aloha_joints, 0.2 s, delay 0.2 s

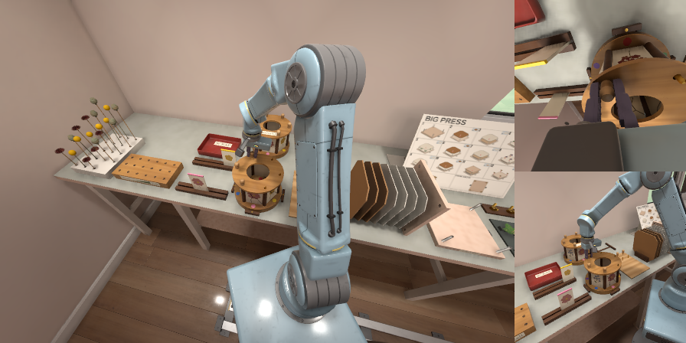R joints 10 25 15 108 -17 51 22, 535 23 955, 5 7 -100, -50 -86 -9, 17. Torso joints 473. Base. Head -18 49. Camera 13 160 1458, 63 -20 -75, -31 -95 0
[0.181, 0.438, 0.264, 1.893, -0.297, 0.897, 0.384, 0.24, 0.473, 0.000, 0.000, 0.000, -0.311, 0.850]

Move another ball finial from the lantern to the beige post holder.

[0.170, 0.414, 0.257, 1.873, -0.320, 0.956, 0.375, 0.00, 0.473, 0.000, 0.000, 0.000, -0.312, 0.850]
